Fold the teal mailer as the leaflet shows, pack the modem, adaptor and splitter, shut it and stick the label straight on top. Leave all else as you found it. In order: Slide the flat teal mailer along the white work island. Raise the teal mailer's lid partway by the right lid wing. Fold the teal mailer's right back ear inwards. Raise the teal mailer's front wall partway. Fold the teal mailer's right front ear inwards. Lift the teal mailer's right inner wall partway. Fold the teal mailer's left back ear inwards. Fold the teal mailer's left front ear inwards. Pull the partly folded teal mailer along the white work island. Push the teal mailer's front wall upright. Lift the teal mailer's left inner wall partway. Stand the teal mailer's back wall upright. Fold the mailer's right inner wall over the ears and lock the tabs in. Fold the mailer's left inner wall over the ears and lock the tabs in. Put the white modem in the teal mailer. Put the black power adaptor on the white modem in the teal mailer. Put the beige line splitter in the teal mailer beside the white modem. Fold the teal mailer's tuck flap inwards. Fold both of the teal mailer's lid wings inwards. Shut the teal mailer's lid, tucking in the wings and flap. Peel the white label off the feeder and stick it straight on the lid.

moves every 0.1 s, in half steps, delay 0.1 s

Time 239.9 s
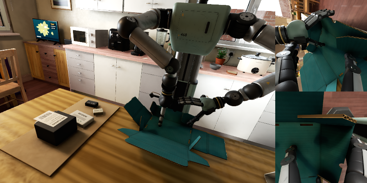C525 R548618424504599510532489594126t500421644i523577645m500575646r477574646e488505438 L571598409413548511547588494126t500575645i523426647m500427647r477426647e697521408

Rt500509504 L511500491500498498500t500498501
L532502461499500490500e509474495
Rt500508503m500499501 L559502451499500486500e522458500
Ri500497501 L582502460499500488500t500501500
Rt500507503r500501500 L596498481t500502499
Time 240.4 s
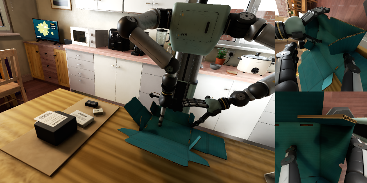C525 R548618424504599510532489594126t500421643i523578645m500576646r477574646e488505438 L583599401417554510554584494126t500574646i523426647m500427647r477426647e703514409

Rt500509504i500495502m500497501r500499500 L605494496500500502500
L608494504501500508500
Ri500496502 L608494504503500512500
L604494504503500514500
L600498504501500512500
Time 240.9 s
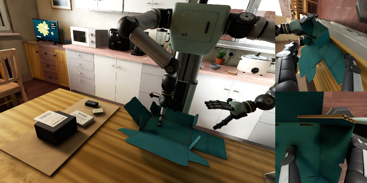C525 R548618424504599510533489594126t500421643i523577645m500575646r477573646e488505439 L612597401413548510547588495126t500575645i523426647m500427647r477426647e717504424

L588514500501500510500
L566530498501500508500
L539548494
L513556493
Rt500508503r500501500 L486546497
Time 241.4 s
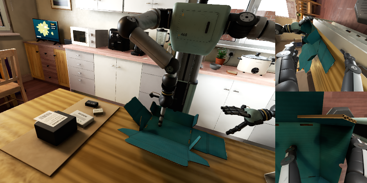C525 R548618424504599511533489594126t500421644i523577645m500575646r477573646e488505439 L628607399410542510542591495126t500575645i523426647m500427647r477426647e717506425

Ri500497501m500499500 L470532503e478528476
Rt500507503 L459518506
Rt500509504i500496502m500498501r500499501 L457510506
L465506507
Rt500510504i500495502 L477502506
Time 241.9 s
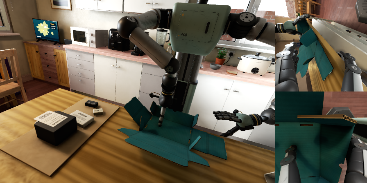C525 R548618424504599510532489594126t500421644i523578645m500575645r477574646e488505439 L619612400410542510542591495126t500575645i523426647m500427647r477426647e713512420

Rm500497501
L496498502
hold
hold
L500484502
L500468500
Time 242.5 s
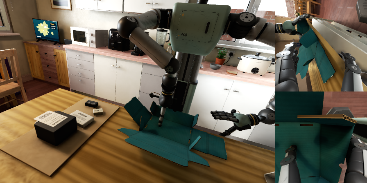C525 R548618424504599510532489594126t500421644i523577645m500575646r477574646e488505439 L618611401410542510542591496126t500575645i523426647m500427647r477426647e713511420

L497446494
L489428487
L478420478
L467418469
L455424468
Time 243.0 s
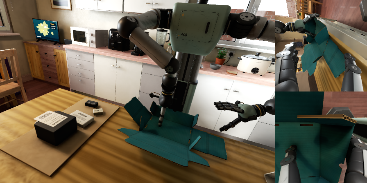C525 R548618424504599510532489594126t500421643i523577645m500575646r477574646e488505439 L613592395410543510542590495126t500575645i523426647m500427647r477426647e718502424

L444428473
L435432484
L428438497
L421446511
L416458520e475508465
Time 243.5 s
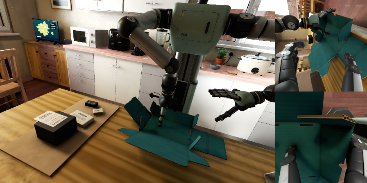C525 R548618424504599510532489594126t500421644i523577645m500575646r477574646e488505439 L595575392410543510542590496126t500575645i523426647m500427647r477426647e715502420

L417472526
L429484523
L469494511
L512500497
R502510504 L556512485
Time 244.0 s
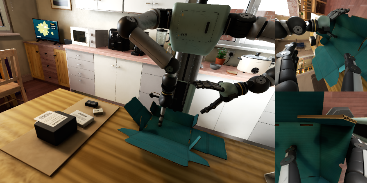C525 R548618424504599510532489594126t500422644i523577645m500575646r477574646e488505438 L583571396410543510542590496126t500575645i523426647m500427647r477426647e711504415

R500510500 L584524478
R497508490 L592540479
R492510477 L586546484
R488510461 L584536486
R484510454 L576520483498500500500
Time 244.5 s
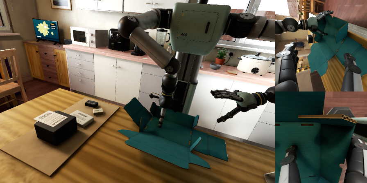C525 R547618419504599511532489594126t500423644i523578644m500575645r477575646e489505438 L607581391410542510542591495126t500575645i523426647m500427647r477426647e718500424

R484510458 L554500465496496498500
R487510469 L528486442494490495500
R490510481 L500486420491486491500
L477492405487484491500
L461502404487484491500e470514455
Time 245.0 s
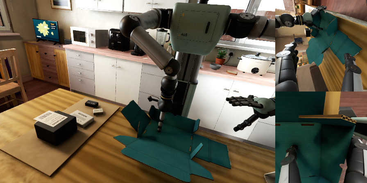C525 R545618412504599511532488594126t500424644i523578644m500576645r477575646e491504437 L613579373412547498547588493126t500575645i523426647m500427647r477426647e717499423

L454514409487488491500
L441528422487494491500
Rr500497501 L431544439489498493500
L426550451488502495500
L432548457490504495500
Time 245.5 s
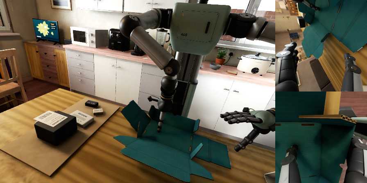C525 R545618412504599511532489594126t500424645i523578644m500576645r477575646e491504437 L597588352415552489553584485126t500575645i523426647m500427647r477426647e703508407

L449538469492504495500
L464526480494502497500
L483510492
L494502499
hold
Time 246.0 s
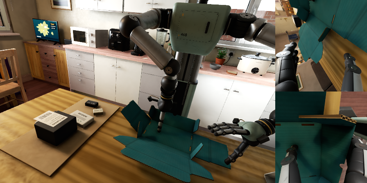C525 R545618412504599511532489594126t500424645i523578644m500576645r477575646e491504437 L589595347416553489554582481126t500575645i523426647m500427647r477426647e694513402

hold
L495498506501502494500
L491498511499504486500
L484498519500508478500
L479500526501510472500
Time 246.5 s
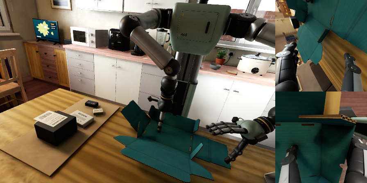C525 R545618412504599511532489594126t500424645i523578644m500576645r477575646e491504437 L587595350421560491561577479126t500575645i523426647m500427647r477426647e693510400

L477498528499510466500
L477498530499510464500e461468466
L477498532499512464500
L477500532501512464500
L475500532502512462500
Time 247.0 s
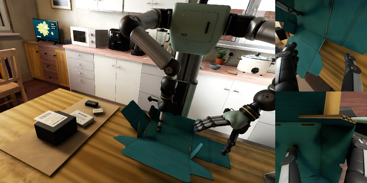C525 R545618412504599511532489594126t500424645i523578644m500576645r477575646e491504437 L582595358444583498580554472126t500575645i523426647m500427647r477426647e682503392

L475500530500510462500
L475504532499510464500
L477510532499510464500
L479528532495508463500
L481548534493508465500
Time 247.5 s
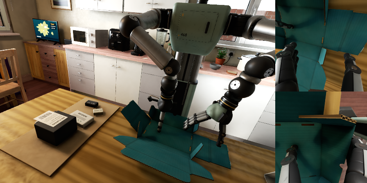C525 R545618412504599511532489594126t500424645i523578644m500576645r477575646e491504437 L577599367475597500590523463126t500575645i523426647m500427647r477426647e660499383

L485564535491506469500e404518491
L487570531491504473500e410524497
L492568523494502481500
L495556514495500489500
L499542506
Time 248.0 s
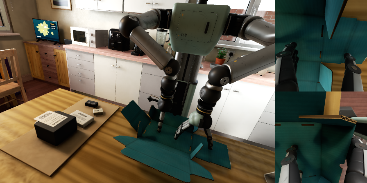C525 R545618412504599511532489594126t500424645i523578644m500576645r477575646e491504437 L574617374496600494592501460126t500575645i523426647m500427647r477426647e640506383

R496508502504502498500 L500528502
R498498504502506500500 L502518500
R498486504500510500500 L500518502500500498500
R494476497500510500500
R493472489502510500500t500495498i500499501m500500501r500501500 Li500502501
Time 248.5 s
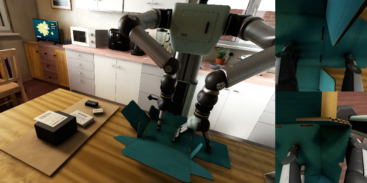C525 R544615412504599510537490592125t500430647i523574646m500573646r477573647e489503437 L574619374496600495591502459126t500576644i523425646m500426647r477426647e639508384

R490476479504506498500r500501500
R490484475504502498500m500501500 Lt500499501
R493492485 Lm500499499
Li500502501
Rm500498501 Lt500498501
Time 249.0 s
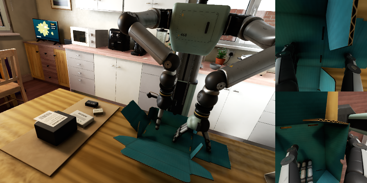C525 R542611408505599512540487591126t500425645i523575646m500575646r477575646e489501437 L574619374496600495591502459126t500577645i523425646m500426646r477426647e639508383

R500500500 L500500500500500500500i500502501
Ri500498501r500498501
Lt500498501
Ri500498501m500498501 Li500502500m500500501
hold
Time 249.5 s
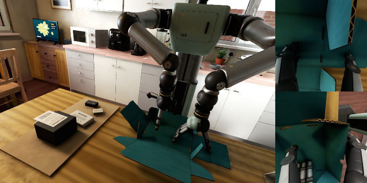C525 R542611408505599512540487591126t500424645i523574647m500574647r477574647e489501437 L574618373496600495591502460126t500576645i523426647m500425646r477426647e639508383

Ri500499500m500499500r500499500 Lt500497501
R498500498i500500499m500500499 L502504504m500501500
R492500483502500498500i500501500r500500499 L506514505498500500500
R488504475m500501500 L507520507
R494516483r500499501
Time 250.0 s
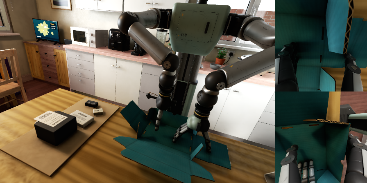C525 R541611405506599513540486591126t500424645i523577646m500576645r477575645e490501437 L574619373496600494592502460126t500576645i523425646m500425646r477426647e639508384

R499530494i500497501m500498501 L505520507i500503502m500502501
R498536498i500494502m500495502
R496538496i500490504m500492504r500492504 Lt500497501
R495534491i500487506m500488506r500487506 Li500504502
R493526487i500484507m500485507r500484507
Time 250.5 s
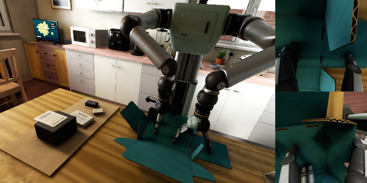C525 R542617407507599515538483591126t500423644i523583642m500584642r477585642e492505436 L574619373495600494592502460126t500577644i523423646m500426647r477426647e639508384

R495522487i500483508m500482508r500482508 Li500506503
Rt500504502i500482508m500481508r500480508 Lt500495502i500507503m500502500
Rt500506503i500481508m500480508r500479508 Lt500494503
Rt500508504i500480508m500480508r500479508 Lt500493503i500508503
Rt500510504i500479507m500479508r500478508 Lt500492504i500509504
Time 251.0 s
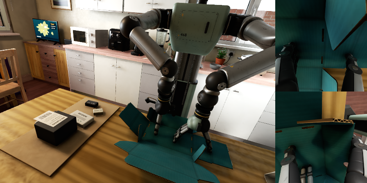C525 R542617407506599514537484591126t500419642i523580644m500580644r477580644e491505436 L574619373495600494592502461126t500579643i523423646m500426646r477426647e640508384

R495514485t500511505i500479507m500478508r500478508
R497510490496504504500t500511505i500479507m500478508r500477508 Lt500491504i500510504m500501501
R500506496492502503500t500511505i500480507m500478508r500478508 Lt500490504
R504500504489500505500t500509503r500479507
R505492511487500505500 Lt500490504i500511504
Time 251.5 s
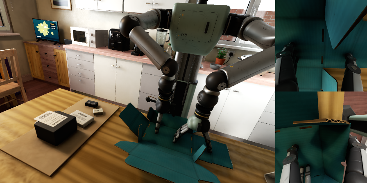C525 R542617409505599512536487592122t500429647i523567649m500569649r477569649e490504437 L574619373495600494592502461126t500578644i523423646m500426647r477426647e640508384

R507488515487498505500t500499500i500491503m500488503r500487504 Lt500489504i500512504
R509490515485496507500t500495498i500496501m500493501r500493502 L505518511498504498500
R507502513481498506500t500494498i500501500m500499500r500499501 Lt500488505i500513504
R503512510481500506500i500510497m500507498r500504499
R499516506487500505500i500513496m500513496r500512496 Lt500487505i500514505
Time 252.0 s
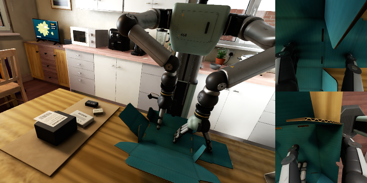C525 R543616412499600498534503594118t500425645i523563651m500561651r477560652e488504438 L574619373495600494592502461126t500578644i523423645m500426647r477426647e640508383

R502514500i500511496m500513496r500513495 Li500515505
R500508500m500509497r500510496 Lt500487505
Lt500486505i500516505
R500500502m500502499r500503499
Li500517506
Ri500501500 Lt500486505i500518506
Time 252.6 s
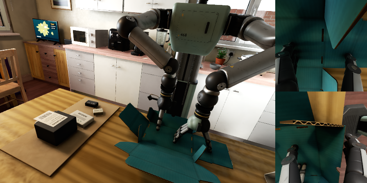C525 R544618412499600495534505594126t500424645i523574647m500574647r477574647e488505438 L574619373496600494592502461126t500576645i523423645m500426647r477426647e640508383

Lt500485505
Li500519506
R500500502
Li500520506
hold
Lt500485505i500521507
hold
R496500496 Li500522507
R493500489500498500500
R490498483
R488494477504500498500 Li500523507
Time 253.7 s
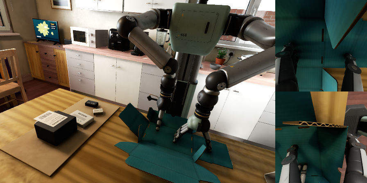C525 R542618410499600495533505594126t500424645i523574647m500574647r477574647e488505438 L574619373495600494592502461126t500576645i523424646m500426647r477426647e640508384

R491490473506500497500
R491488471508500497500 Li500524506
R489490469510500497500i500497501r500498501e515484487 Lt500484505
R487492467510500497500i500496501m500498501e517488488 Li500524506
R487496467508500497500i500495501m500497501r500497501 Li500524506
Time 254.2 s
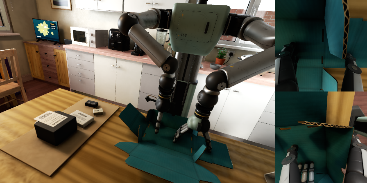C525 R540615403502600505533495594126t500424645i523576646m500576646r477576646e490501436 L574619373495600494592502461126t500576644i523425646m500426647r477426647e640508384

R489502469506500499500r500496501 Li500524507
R492504479508500499500i500497501r500496501 Li500525507
R497506492508500497500i500498501m500498501
R500508500510500497500m500498501 Lm500500501
R500510504510500497500i500499501r500499501 Lt500483506
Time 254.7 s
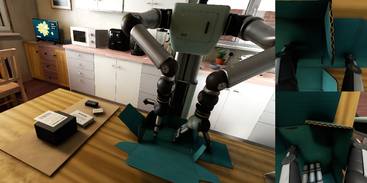C525 R538615399505599514533485593126t500424645i523573646m500574646r477573646e494502434 L574619373495600494592502461126t500576644i523425646m500426647r477426647e640508383

R502512504508500497500
R502514504508500497500r500499501 L503520508i500526507m500501500
Rm500498501r500499501
Lm500500499
Ri500499501
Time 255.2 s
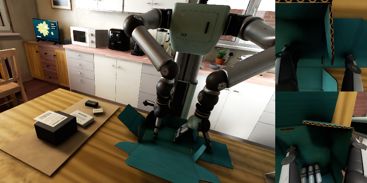C525 R539616400506598518533481593126t500423645i523573647m500573647r477574647e496504434 L574619373495600494592502461126t500576645i523425646m500426647r477426647e640508384

R500510502504500498500
Ri500499501m500499501 Lt500482506
R501510510t500502501 L506520517i500526507
R504510520 L509520527
R510510541504502498500t500504501r500498500 L516520548
R518508562t500506502m500499500 L522522568500504496500
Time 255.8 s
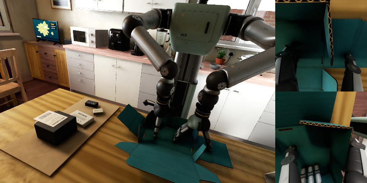C525 R540617403507598517533481592126t500419643i523573647m500573647r477573647e493504435 L575618376495600494592502461126t500574646i523428648m500426646r477426647e642508383

R523508575t500508503i500499500 L526524581500506496500
R525506579506502499500t500510504r500502500 L532526585t500487504i500520504e510520505
R523506577t500511504m500501499 L532526583500504496500t500489503i500518504e506518505
R521508572506502499500t500511504i500501499 L531528577500504496500t500491502i500515503e506520505
R516508560t500511505 L526526563500504496500t500493502i500512503
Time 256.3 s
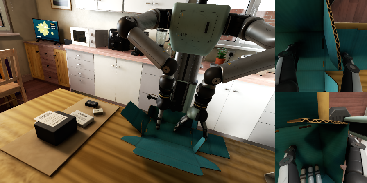C525 R546617421507598516535482592126t500421643i523572647m500573647r477574647e487506439 L580618394495600494591502458125t500569648i523434649m500426646r477426647e646509384

R510508539t500512505i500502499m500501500 L520522544t500495502i500511503
R504508520508502499500t500512505 L514508523t500497501i500509502
R499508508t500512505i500501500 L509488509t500498501i500508502
Rt500512505 L506462501498502500500t500500501i500505502
Rt500512505 L500440496500500504500t500505498i500495499
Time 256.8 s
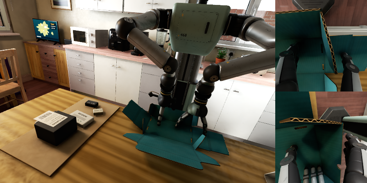C525 R547616424507598516536482592126t500424645i523574646m500574647r477574647e486507440 L583614399495600494590502457124t500568648i523440651m500426646r477426647e648508383

L505440490505498509500t500507497i500488497
L508446481509494515500t500507497i500488496
L513452471512492523500
L518458463517490530500e606478522
L518460460517490532500i500498499
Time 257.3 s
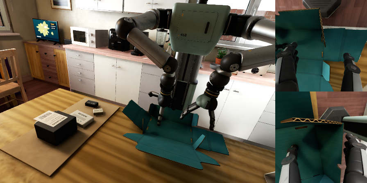C525 R547616424507598516536482592126t500424645i523574647m500574647r477574647e486506440 L585600392479598503591521463126t500575645i523427647m500426646r477426647e668500385

L516460459517490534500
R499510510 L514466463517490534500
L512470463515488534500
L507482471513488533500
L502496476511486533500
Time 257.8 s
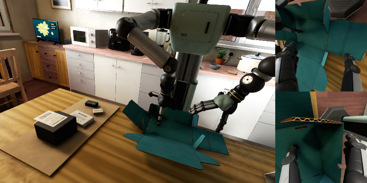C525 R547616424507598516536482592126t500424645i523574647m500574647r477574647e486506440 L588591382448585513582553477126t500576645i523426647m500426646r477426647e690500396

L498506480507484533500
L496512482505484533500
L496514484505484533500
L496512484505486533500
L497508488504488526500
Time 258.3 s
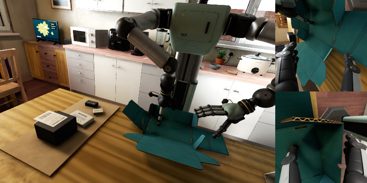C525 R547616424507598516536482592126t500424645i523574647m500574647r477574647e486506440 L587593376424564509564577492126t500576645i523426647m500426646r477426647e699508403

L499506494502490518500
Rt500510503 L498504498
hold
hold
L498500504500500500500
hold
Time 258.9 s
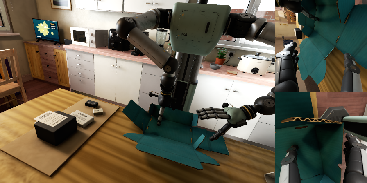C525 R547616424507598516536483592126t500424645i523574647m500574647r477574647e486506440 L587594374418557506557582496126t500576645i523426647m500426646r477426647e700510405

L498498504500500498500
Rt500510504 L497498506499502492500
L495500510496504482500
L493502511494506473500
L491502513495508469500e467478467
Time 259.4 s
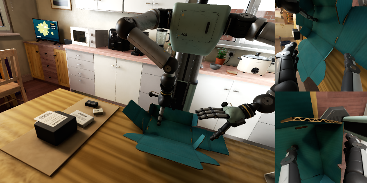C525 R547616424507598516536482592126t500424645i523574647m500574647r477574647e486506440 L586595376424565506564576493126t500576645i523426647m500426646r477426647e698508403

L491502515495508467500
L491502515493508465500
L490502517493508465500
L491502515493508465500
L491502515493508465500
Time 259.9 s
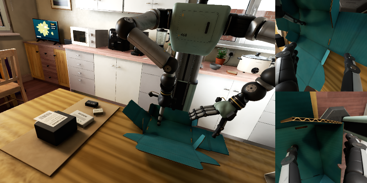C525 R547616424507598516536483592126t500424645i523574647m500574647r477574647e486507440 L585596380448585507584552484126t500576645i523426647m500426646r477426647e685503393

L488508517491508465500
L488516519491508465500
L488530519489508465500
L486544521487506467500
L488556523487506469500e395518480
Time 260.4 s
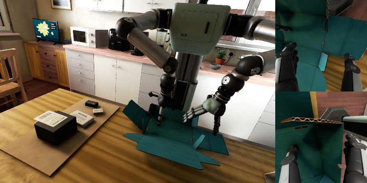C525 R547616424507598516536483592126t500424645i523574647m500574647r477574647e486507440 L582602384479598501594521474126t500576645i523426647m500426646r477426647e662503384

L488560521488506475500e405522489
L491556515492504481500
L497548510495502489500
L499538506496500496500
L500526504
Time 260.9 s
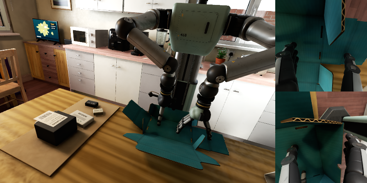C525 R547616424507598516536483592126t500424645i523574647m500574647r477574647e486507440 L581618388497600494595501470126t500576645i523426647m500426646r477426647e646509384

R501510512 L500514504
R501510514 L501514506
R504510520 L503514514500502498500t500499500
R507508531508502497500 L506514523500504498500i500501501
R512508541508504497500 L511514533500504498500i500502501
